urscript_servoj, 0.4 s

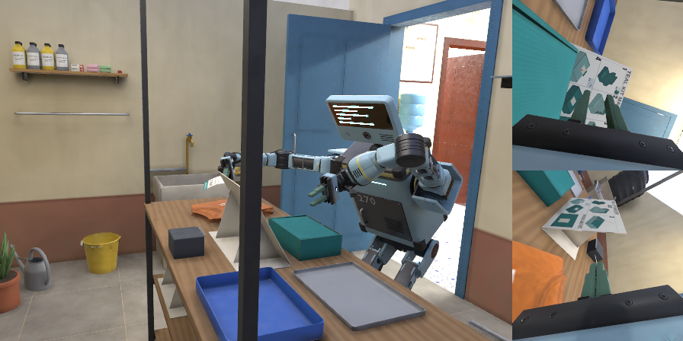R joints 122 78 -89 67 -16 63 19, 599 -502 201, 62 76 -23, 29 5 96, 0. L joints 154 11 -114 123 -139 90 31, 541 16 197, 95 1 -31, 31 0 95, 28. Torso joints 336. Base. Camera 1585 1009 560, -60 -78 -18, -79 61 3
servoj([2.1368, 1.3590, -1.5514, 1.1666, -0.2809, 1.1006, 0.3385]) # right
rq_move(254) # right
servoj([2.6842, 0.1896, -1.9837, 2.1499, -2.4277, 1.5735, 0.5436]) # left
rq_move(191) # left
set_torso([0.336])
set_base([0.000, 0.000, 0.0000])

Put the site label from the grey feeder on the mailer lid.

servoj([2.1358, 1.3569, -1.5516, 1.1618, -0.2796, 1.1037, 0.3368]) # right
rq_move(255) # right
servoj([2.6837, 0.1883, -1.9837, 2.1483, -2.4281, 1.5727, 0.5429]) # left
set_base([-0.004, 0.061, -0.1273])
